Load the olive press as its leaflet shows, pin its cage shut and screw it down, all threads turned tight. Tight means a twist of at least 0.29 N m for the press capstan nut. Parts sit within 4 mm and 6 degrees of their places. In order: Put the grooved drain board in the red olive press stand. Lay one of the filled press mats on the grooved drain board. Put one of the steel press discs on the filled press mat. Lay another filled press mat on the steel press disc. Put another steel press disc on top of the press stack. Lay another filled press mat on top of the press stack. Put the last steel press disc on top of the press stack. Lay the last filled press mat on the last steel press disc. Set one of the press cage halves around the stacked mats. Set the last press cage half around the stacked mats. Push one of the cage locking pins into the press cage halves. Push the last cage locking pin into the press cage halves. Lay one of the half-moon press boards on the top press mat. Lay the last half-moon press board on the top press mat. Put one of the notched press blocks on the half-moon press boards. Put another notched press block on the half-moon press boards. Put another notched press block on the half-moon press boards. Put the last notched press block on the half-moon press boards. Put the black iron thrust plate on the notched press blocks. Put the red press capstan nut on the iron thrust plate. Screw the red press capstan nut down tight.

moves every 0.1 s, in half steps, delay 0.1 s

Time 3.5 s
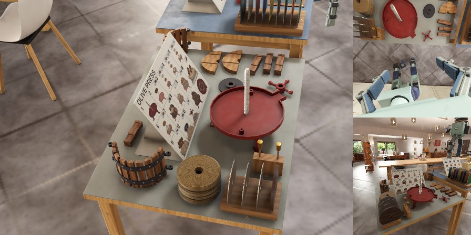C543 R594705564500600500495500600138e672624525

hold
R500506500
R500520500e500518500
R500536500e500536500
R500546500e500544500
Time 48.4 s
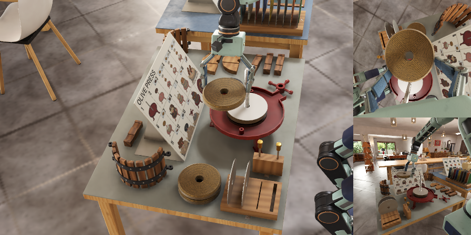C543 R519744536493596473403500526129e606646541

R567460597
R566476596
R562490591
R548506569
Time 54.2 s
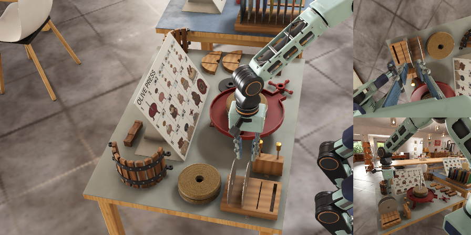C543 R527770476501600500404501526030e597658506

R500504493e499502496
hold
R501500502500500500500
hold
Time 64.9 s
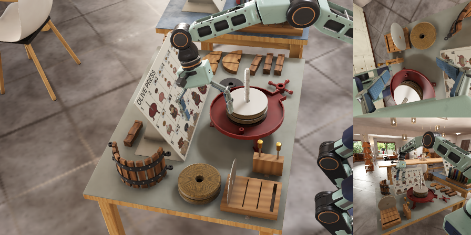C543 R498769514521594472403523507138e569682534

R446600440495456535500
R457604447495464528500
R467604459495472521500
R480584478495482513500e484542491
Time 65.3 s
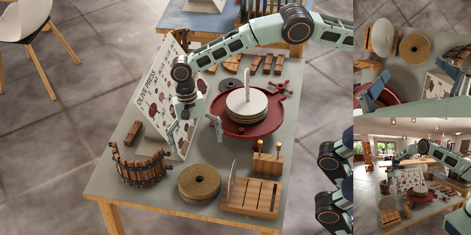C543 R488790502509596473403503478138e564693530

R492558491496492508500
R497528499
R499510503
hold
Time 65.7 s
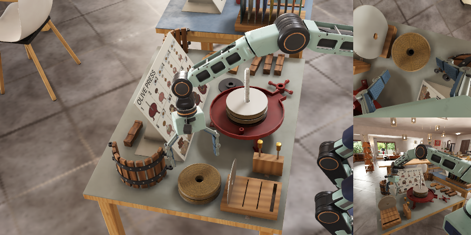C543 R487798501507596472403500474138e563696529

hold
hold
R499518498
R498536497502502499500
R500550493
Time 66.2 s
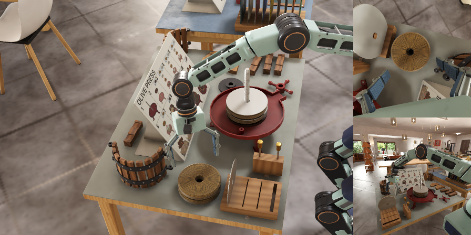C543 R487801501507596472403500475138e562699529

R500550493
R500546493
R502538492
R504524488
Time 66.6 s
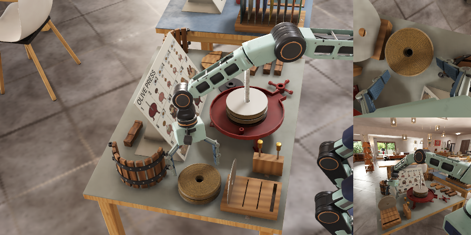C543 R487811499508596473403501475138e560705528

R504510485
R502502489
hold
hold
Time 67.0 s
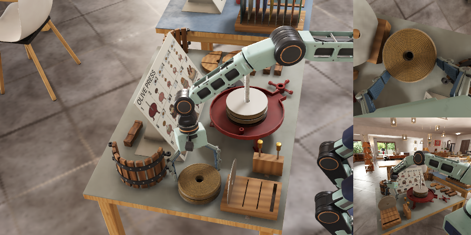C543 R488813497507596473403500475138e560706527

R500500500500500500460
R500500500500500500460
R500500500500500500460
hold
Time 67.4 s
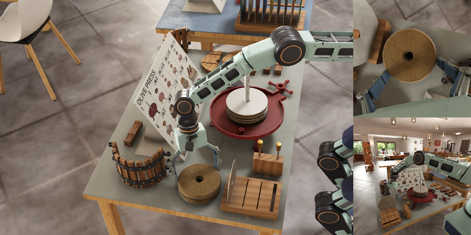C543 R487813497507596473403500475134e560706527

R500502500500500500490
R500504500500500500490
R500504500500500500490
R500504500500500500490
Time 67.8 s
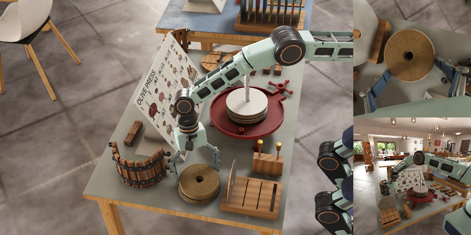C543 R487813497507596472403500475130e560706527

R500504500500500500490
hold
hold
R500478500
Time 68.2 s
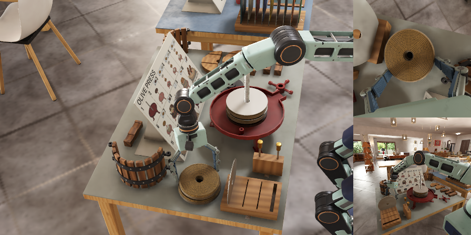C543 R487813497507596472403500475129e560706527

R501450502
R505408507
R511382516500500500500
R520372530e534412511
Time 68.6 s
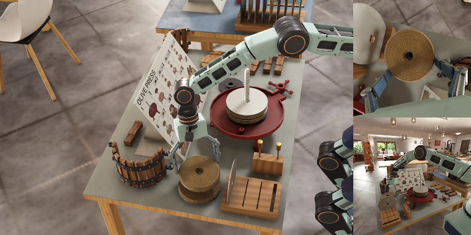C543 R489796498507596473403500475129e564693528

R527376540
R533382548
R539386556
R545390566
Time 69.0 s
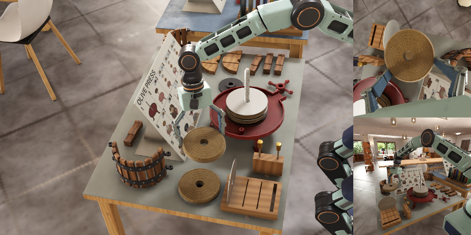C543 R495771508507596473403500475129e574674533

R550396572
R553406577
R558414584
R562422591
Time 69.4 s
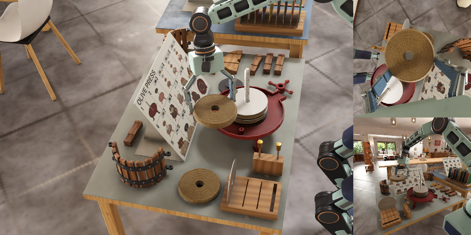C543 R507750525507596473403499475129e587659540

R566432596e557454526
R569446600
R572460601
R571480604
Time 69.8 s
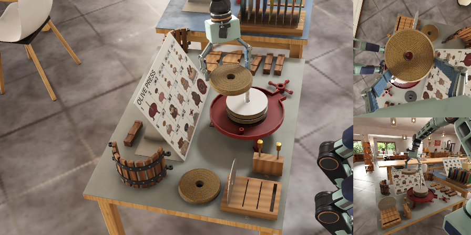C543 R521738546507596473403500475129e600650546

R566496596
R549512571
R531518544
R512514518
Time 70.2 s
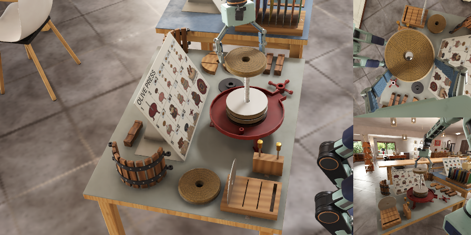C543 R532740561507596473403500475129e606647551

R503504505
hold
hold
hold
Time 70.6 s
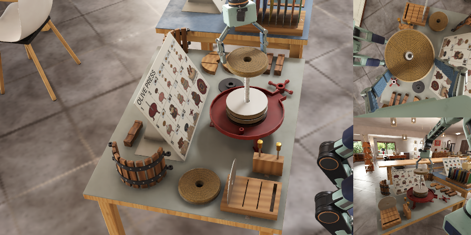C543 R532741562507596473403500475129e606647551

R500508500499500498500
R501520502
R501528502497500499500
R500532500
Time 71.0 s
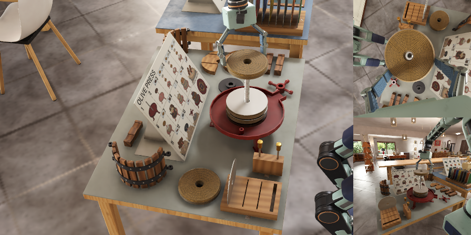C543 R533745562508596473403501475129e605648551

R500538500
R500544500
R500564500
R500586500e466522504
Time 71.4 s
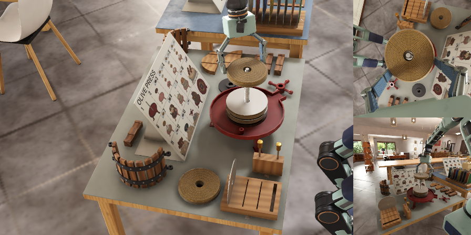C543 R533756562508596472403501475129e601650553

R500600500
R500598500
R501578502
R501554502
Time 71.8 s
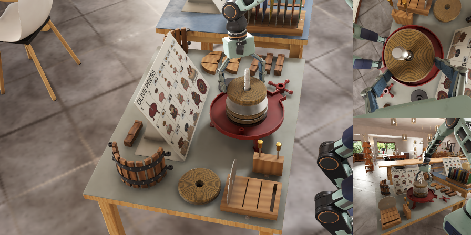C543 R533777562508596472403501475129e593657555

R500532500
R500520500
R500510500
hold
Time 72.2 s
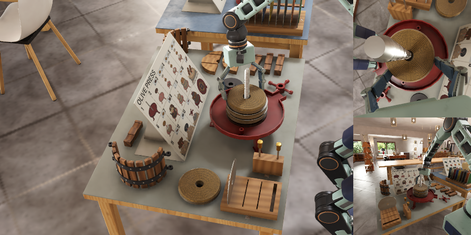C543 R533782562507596472403500475129e590659556

hold
R502500499502500499510
hold
R500500500
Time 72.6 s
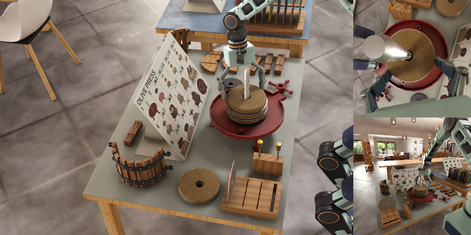C543 R533782562508596473403500475137e590658556

hold
hold
hold
R498482508
R495462513
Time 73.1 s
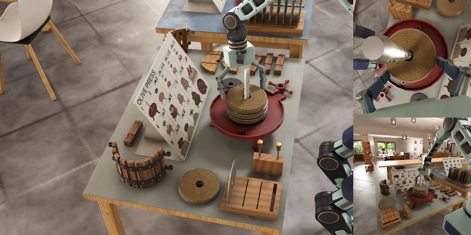C543 R533782562508596473403501475138e591658556

R494450495503506501500
R491448462506512501460
R485444425511520502460
R480442400516526501460
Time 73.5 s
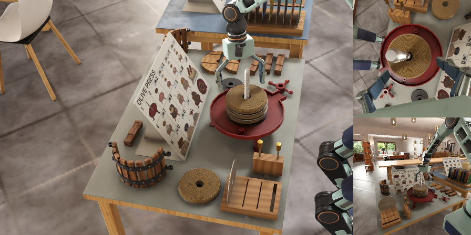C543 R531771558505597475402501481132e597652549

R479448385516530501460
R476456381516530501460
R477468378514530500460e513492430
R475478372514528500460
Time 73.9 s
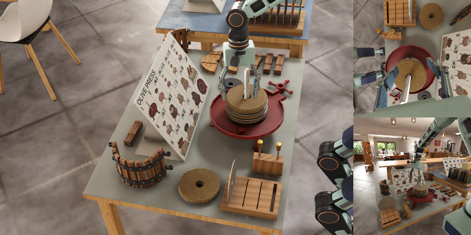C543 R526760533500599487400500504077e603648534

R476490373513526498460
R475500376511522498500
R476512373509518499500
R476522373506514498500
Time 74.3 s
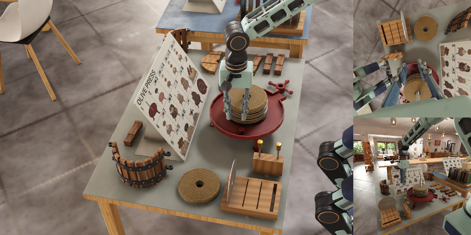C543 R521759506500600497402501522030e599652520

R477536382
R480546393500502500500e468546439
R486544423
R492534452
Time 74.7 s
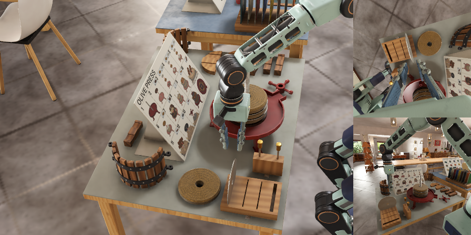C543 R517767481501600500403501526030e591662507

R495518482
hold
R500500500
hold
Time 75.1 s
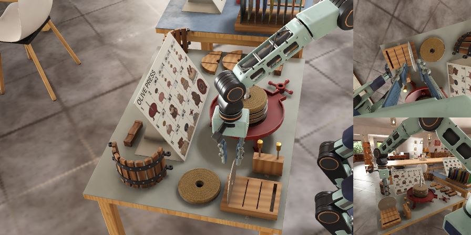C543 R516770477501600500404501526030e590663506

hold
R500520500
R500540500
R500552500
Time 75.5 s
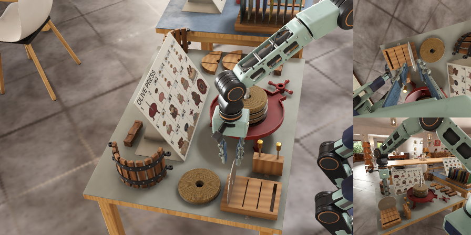C543 R516773477501600499404501526030e589665506

R500548500
R500544500
R499536498
R500522500
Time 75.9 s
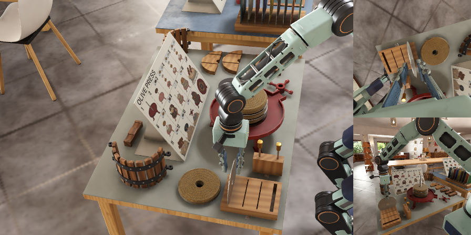C543 R516783477501600499404501526030e586669505

hold
hold
R500498500501500502470
R500500500
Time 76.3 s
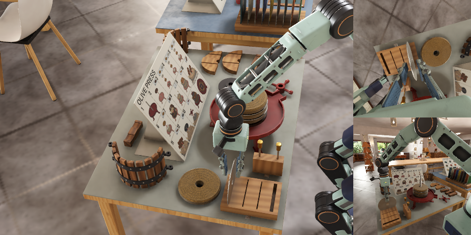C543 R516785477501600499404501526030e586669504

hold
hold
hold
hold
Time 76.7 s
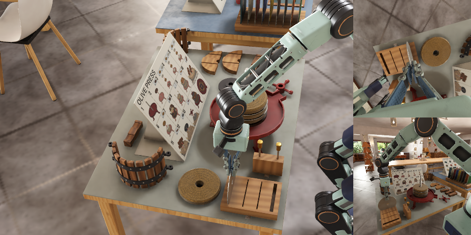C543 R516785477500600500404500526002e586669504

hold
hold
R500474500
R500448500
R501430504499502498500
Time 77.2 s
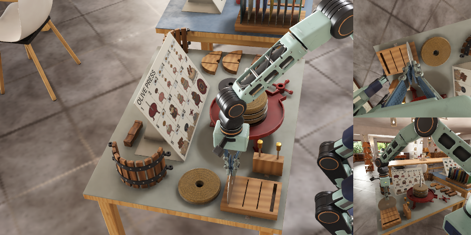C543 R516782477500600500404500526002e588666505

R499426516498508494500
R493424543493522483500
R494424572488536472500
R495430591481546465500
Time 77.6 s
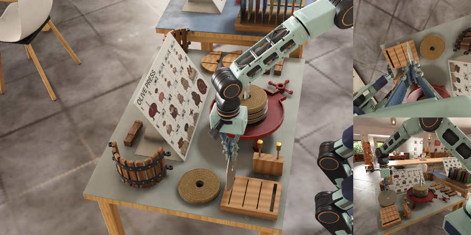C543 R515766483508600496408509537002e587664513

R499432598477550463500
R505436599472552463500e468514578
R509442598472552466500
R515450596468552468500
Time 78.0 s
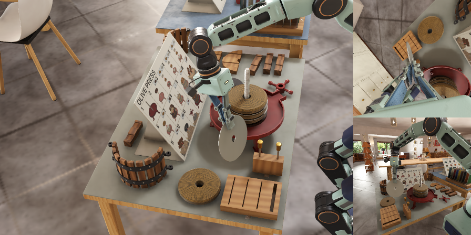C543 R515751504528591471433540563002e580666529

R519456594465552473500
R522460592462552477500
R525464589462552480500
R528470587460550484500
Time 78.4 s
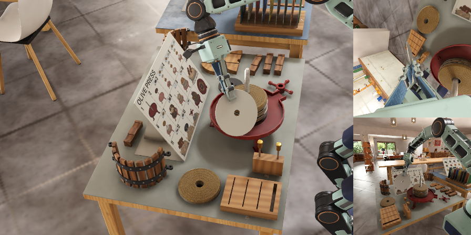C543 R519742524526573437470568567002e583664549

R531474588458550488500
R537480586457550493500e536486567
R539486585457550498500e538488562
R545492583457550501500
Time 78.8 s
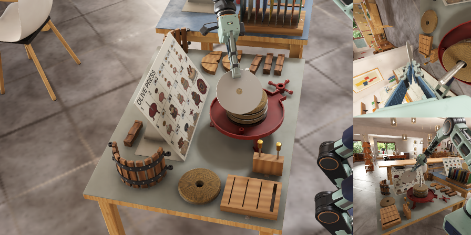C543 R526737543500547412499588547002e591660564

R548498584457548505500
R553506580460548508500
R554514572464544511500
R545518554472532509500
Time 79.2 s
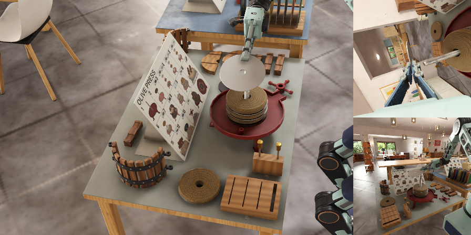C543 R537738561463517409507598516002e599662579

R531522534481520508500e522522553
R515514514492508506500
hold
R501498497500500500500
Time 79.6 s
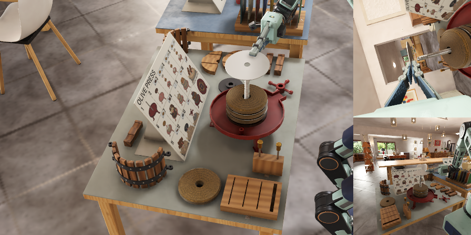C543 R542741568450505413503600504002e602665586

hold
hold
R500498500498500501500
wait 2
R498512501
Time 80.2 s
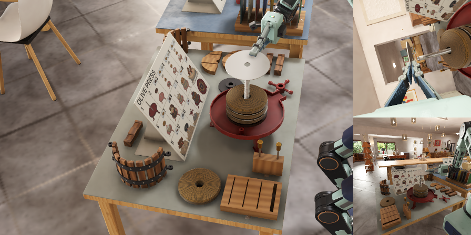C543 R542741567450505413503600504002e602664585

R499524503500502500500
R499530503
R500528500
R500518500
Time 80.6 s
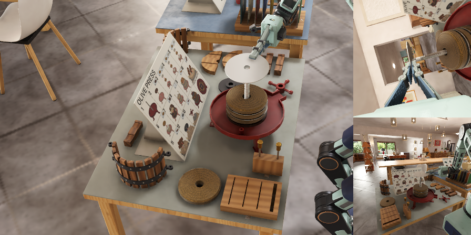C543 R542746568449506414503600505002e600668588

hold
R502498499500500500500
hold
R500502500
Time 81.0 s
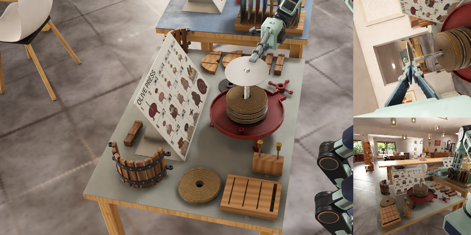C543 R542748568449506414504600505002e600668588

R500524500
R500548500500500500500
R500574500502500499500
R500588500503500498500
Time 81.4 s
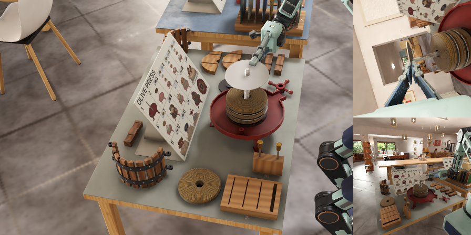C543 R542755568450507414504600506002e597674592

R500578500503502498500
R500558500503502498500
R501538502
R501524502
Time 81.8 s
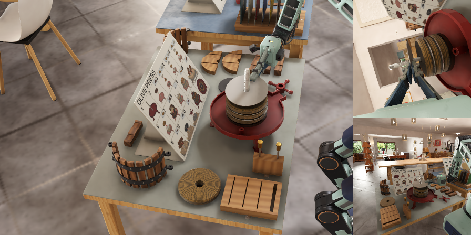C543 R542771568449510414506599508002e593684596

R500510500
hold
hold
hold
